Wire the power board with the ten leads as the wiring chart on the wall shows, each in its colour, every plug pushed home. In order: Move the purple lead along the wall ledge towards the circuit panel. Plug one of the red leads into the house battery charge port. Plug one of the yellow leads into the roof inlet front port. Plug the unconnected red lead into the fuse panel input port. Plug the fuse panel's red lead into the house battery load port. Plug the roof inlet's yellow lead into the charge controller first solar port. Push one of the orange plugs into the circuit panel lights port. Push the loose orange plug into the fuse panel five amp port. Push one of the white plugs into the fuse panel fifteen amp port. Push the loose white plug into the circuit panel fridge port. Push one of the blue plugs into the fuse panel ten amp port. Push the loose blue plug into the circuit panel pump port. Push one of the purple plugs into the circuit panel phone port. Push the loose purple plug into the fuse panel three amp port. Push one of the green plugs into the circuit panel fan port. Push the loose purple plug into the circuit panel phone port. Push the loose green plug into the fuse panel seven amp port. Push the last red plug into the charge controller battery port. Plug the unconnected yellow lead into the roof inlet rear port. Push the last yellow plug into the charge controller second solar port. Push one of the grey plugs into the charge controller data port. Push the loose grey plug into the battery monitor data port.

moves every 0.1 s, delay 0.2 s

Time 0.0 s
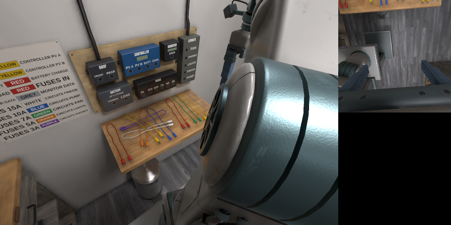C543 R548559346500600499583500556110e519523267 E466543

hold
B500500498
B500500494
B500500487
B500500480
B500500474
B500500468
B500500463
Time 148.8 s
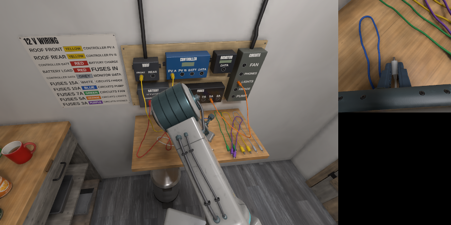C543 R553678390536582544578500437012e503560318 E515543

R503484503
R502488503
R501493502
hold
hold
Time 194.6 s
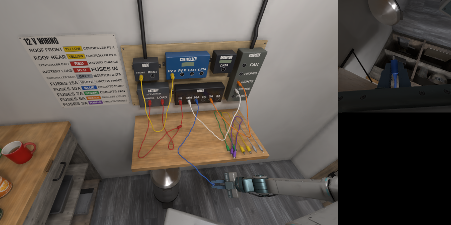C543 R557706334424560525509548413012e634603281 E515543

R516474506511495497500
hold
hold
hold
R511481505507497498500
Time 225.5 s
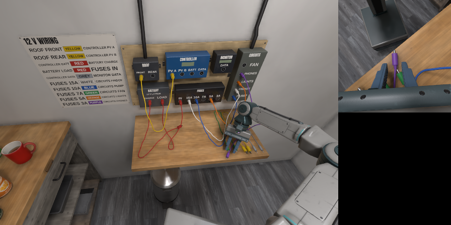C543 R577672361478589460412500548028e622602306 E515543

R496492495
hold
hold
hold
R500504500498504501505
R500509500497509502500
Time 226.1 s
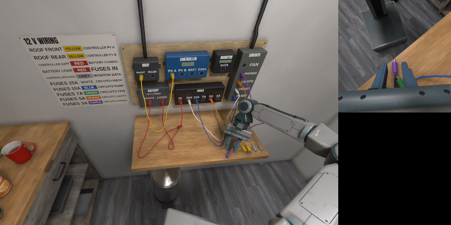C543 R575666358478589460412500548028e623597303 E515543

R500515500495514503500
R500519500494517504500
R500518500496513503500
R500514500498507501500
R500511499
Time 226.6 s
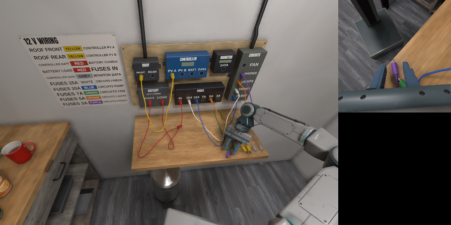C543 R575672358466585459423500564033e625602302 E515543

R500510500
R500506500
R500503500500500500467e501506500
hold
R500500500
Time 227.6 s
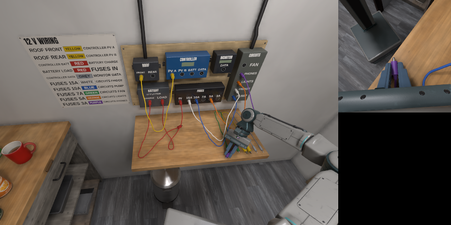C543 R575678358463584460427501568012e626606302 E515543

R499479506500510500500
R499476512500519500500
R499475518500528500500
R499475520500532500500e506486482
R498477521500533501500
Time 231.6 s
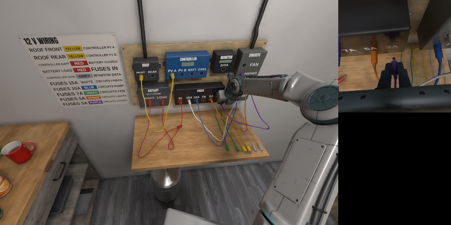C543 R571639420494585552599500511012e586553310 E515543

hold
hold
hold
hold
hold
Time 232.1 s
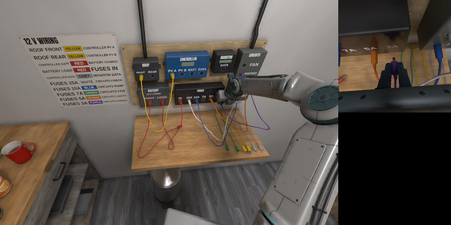C543 R571640420494585552599500511012e586553310 E515543

hold
hold
hold
hold
hold
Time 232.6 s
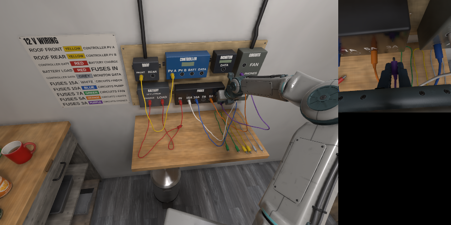C543 R571640420494585552599500511012e586553310 E515543

R500500503501501500500
R499501506
R498501508
R499500509
R500500508
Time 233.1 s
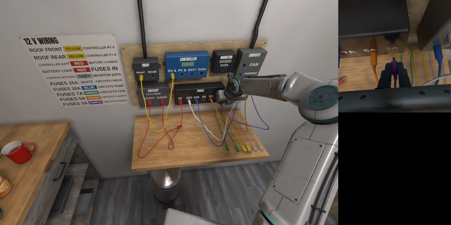C543 R571640421494584553599500510012e586554311 E515543

R499500506
R499499507
R499499508501500500500
R499499509
R499500509502500500500
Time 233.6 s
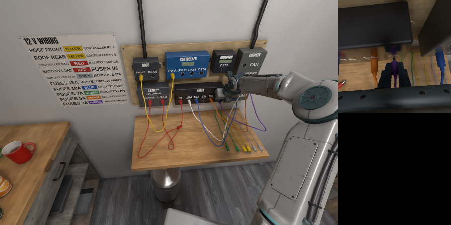C543 R571640425495585553599500510012e585556314 E515543

R500500509503500500500
R500500510
hold
hold
R500499503501500500500
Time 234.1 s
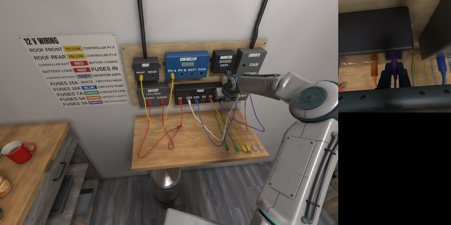C543 R571640427494584553599500511012e585557316 E515543

R500499500500500500510
R500499500500500500507
hold
hold
R501500499
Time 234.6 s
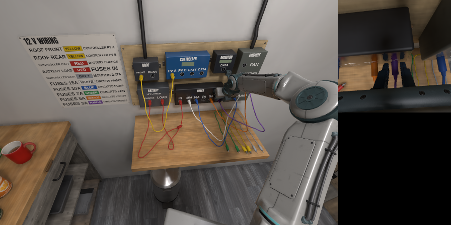C543 R570640427494585553599500511021e585557315 E515543

R501500496
R501500494
R501500495
hold
hold
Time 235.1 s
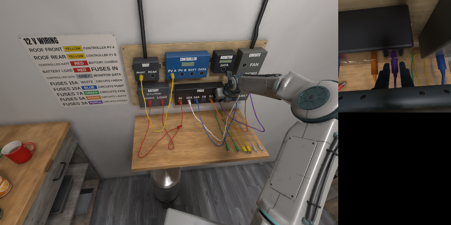C543 R571640426494584553599500511019e585556314 E515543

R499500500500500500480
hold
hold
hold
hold
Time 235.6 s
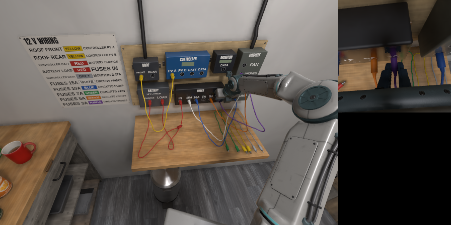C543 R571640425494584553599500511012e585556314 E515543

hold
R500500502
R500500504501500500500
R500500506
R499500508
R499500509502500500500
R500500510503500500500
hold
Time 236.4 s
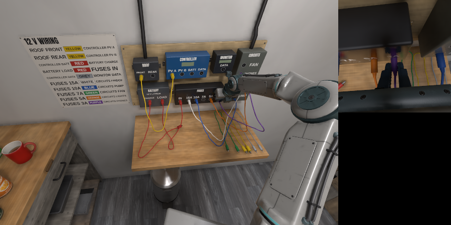C543 R571640426494585553599500511012e585556315 E515543

hold
R501500504502500500500
R501500499500500500500
R501500498
hold
hold
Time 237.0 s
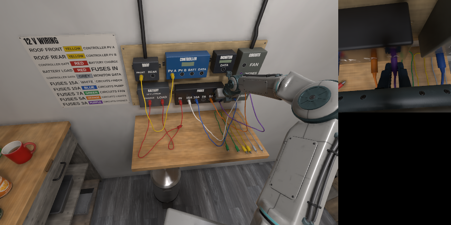C543 R571640425494585553599500511012e585556314 E515543

R500500499500500500512
hold
R500497498
R500494495
R501489486
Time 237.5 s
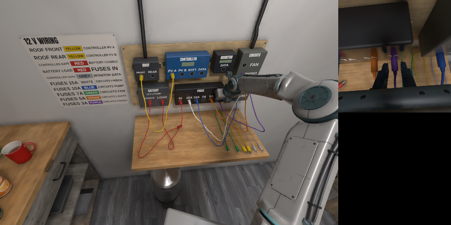C543 R571640425494585553599500511024e585556314 E515543

R502485477500500500504e504483478
R504486467
R505490461
R505494458
R504497458499501500500
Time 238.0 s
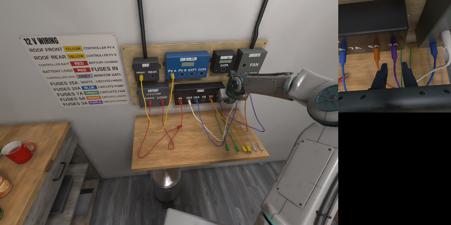C543 R572635415495585553599500511028e586549305 E515543

R506501461498505500500
R506505466497511501500
R507509473494520501500
R507511480492527501500
R507512484491530502500e471495510
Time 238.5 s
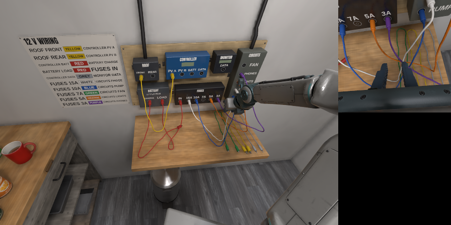C543 R575634394499586552600500502028e581537290 E515543

R509513485491532503500e480500513
R510513485491533504500e486503515
R508513485491533504500e491504515
R508513485492533505500
R508513484493533507500
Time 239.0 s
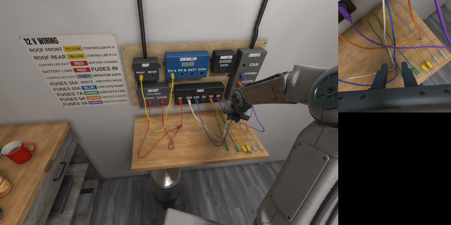C543 R579640385518593533586501449028e567534294 E515543

R508514484494534508500
R508515485495535508500
R507514487496535509500
R507513488498534509500
R507513489499533509500
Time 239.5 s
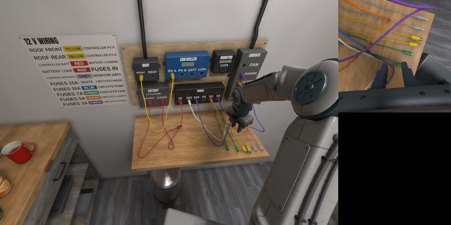C543 R584648376519598508539500408028e567538301 E515543

R506513490500532509500e513506503
R506513491501532509500
R506513491502533509500
R505513491503533509500
R505512492505533509500
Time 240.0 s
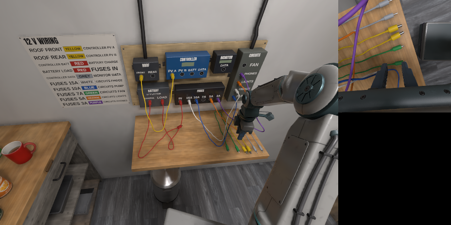C543 R587655371504600499478500403028e572541304 E515543

R506512492506533508500
R505512492506532506500
R505513492507532505500
R505513492508532505500
R506512491508531504500
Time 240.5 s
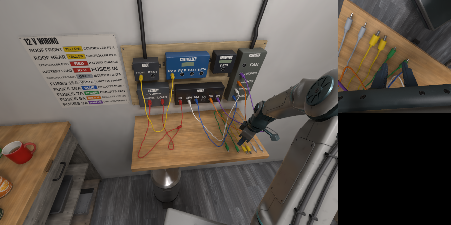C543 R590662366491599510425500434028e576541302 E515543

R505511493507528503500
R503508495506521502500
R502505497504514501500
R501502498502507500500
hold
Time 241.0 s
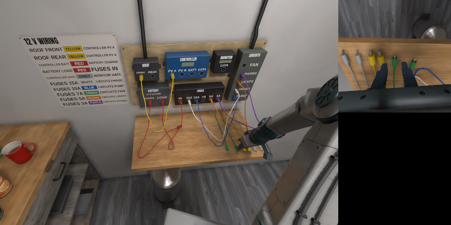C543 R592668362495596527402500481028e578540299 E515543

hold
hold
R499502505499500500497
R497505511498501500500
R496510515498501500500
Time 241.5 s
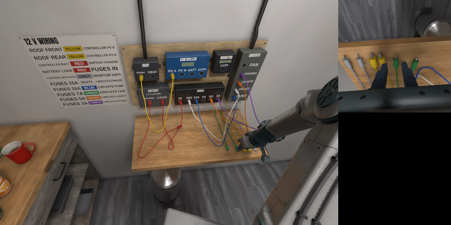C543 R592668362496596529401500487028e577540298 E515543

R496514515498501500500
R498516509
R499516503
R500513500
R500510500
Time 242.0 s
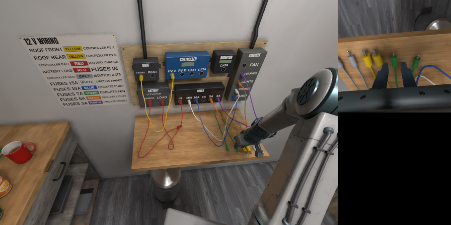C543 R591674368497596526401500488025e576545307 E515543

R500506500
R500503500500500500487
hold
hold
R500500500500500500497
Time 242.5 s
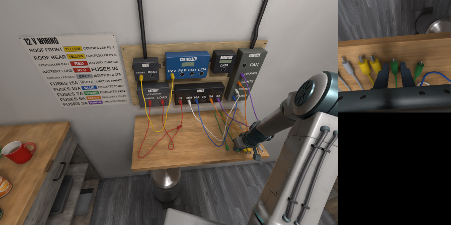C543 R591679368497596526401500489013e578547309 E515543

hold
R500500500500500500496
R500499500500500500509
R502496501500497500500e503499497
R504493503500493500500e506499494
R509490507499485499500e511501493
R512488510498477499500e516504494
R515490512497469499500
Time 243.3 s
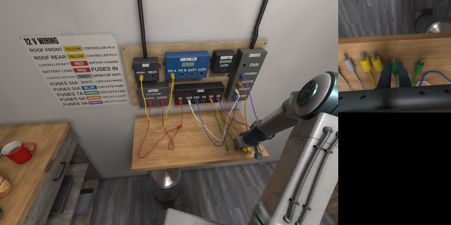C543 R592677369495596526401500484013e579547308 E515543

R516494514497463498500
R517498516496458497500
R518500516496455496500
R518501517497453495500
R518501517497453494500
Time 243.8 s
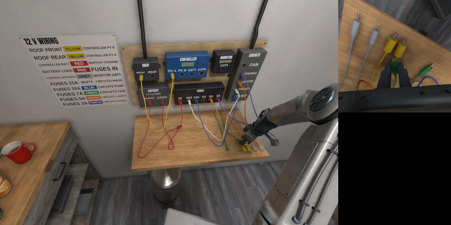C543 R599673376486598515428500431013e589553308 E515543

R517500516498455493500
R516500516500456493500e509519509
R516500516501455494500e510518507
R517501517502454493500e509517506
R516502518504456492500
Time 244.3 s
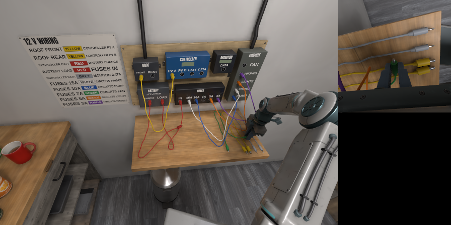C543 R609673385491600500505500400013e595565315 E515543

R515503516507460490500
R514505515513469485500
R512508513518480481500
R507507509518491482500
R504505506516497486500
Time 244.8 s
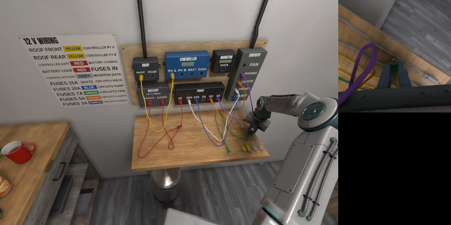C543 R617675393508599509572501431013e597569316 E515543

R503504505515500488500e460486516
R502506503513501490500e447492525
R500506501510500492500
R501503502507500494510
R501502503504500497504
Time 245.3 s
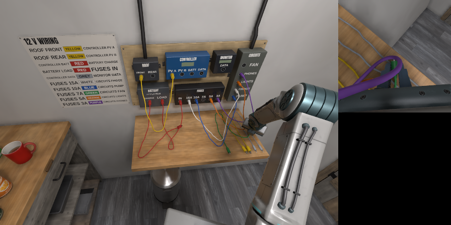C543 R620678397531587538578500437013e579560322 E515543

hold
hold
R502503501500501500491
R502501501500500500491
R502497502500500501493
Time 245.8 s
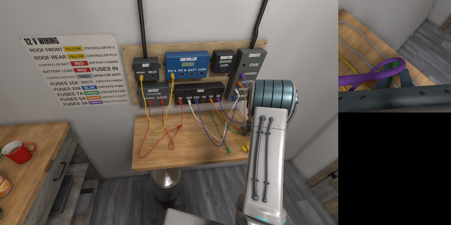C543 R620678398535582544578500438018e563562329 E515543

R503491504500501501494
R504485504500501500494
R502486503
R502491502
R501496501
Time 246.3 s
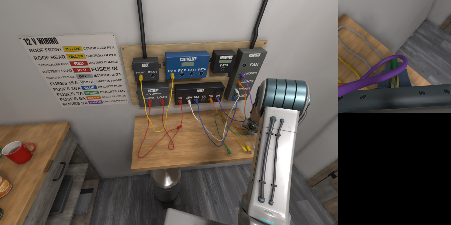C543 R621674399535583544578500437012e568559325 E515543

hold
hold
hold
hold
R499492500500498500500
R497482501500497500500e513489484
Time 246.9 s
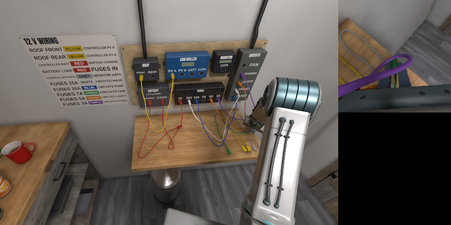C543 R622672399535582544578500437012e570558323 E515543

R494468502500495500500e520482473
R491457503501493499500e524478465
R490447505501491499500e524477460
R489443505501490500500e522480460
R488444506501489500500e518483463
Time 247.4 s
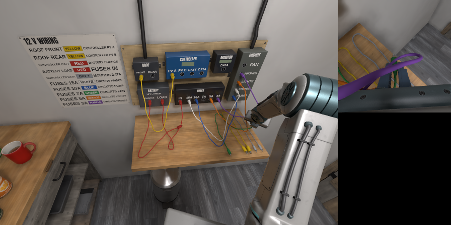C543 R619659400533582547582500443012e577550313 E515543

R488446506502489500500e514487467
R487447506502489500500
R486446506501488500500
R485446506501487500500
R485447507502486500500
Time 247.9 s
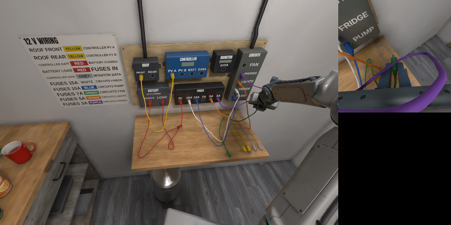C543 R613630403524580554592500460012e585542294 E515543

R484448507502485500500
R482449508502484500500e513502488
R479453511503482500500e515507494
R477460514503481500500e516511502
R479474520502484500500
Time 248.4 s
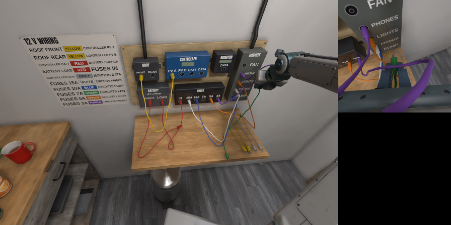C543 R604601406509579561599500486012e590540285 E515543

R484486525502488500500
R490496524502493501500
R495501520
R498502513501500500500
R499501508
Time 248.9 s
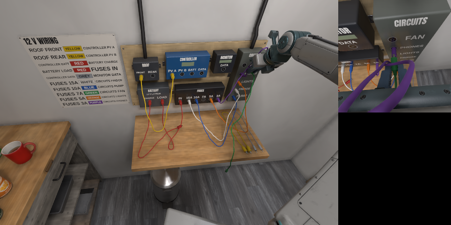C543 R595589417493577563599500511012e596547292 E515543

hold
R500500501
hold
hold
hold
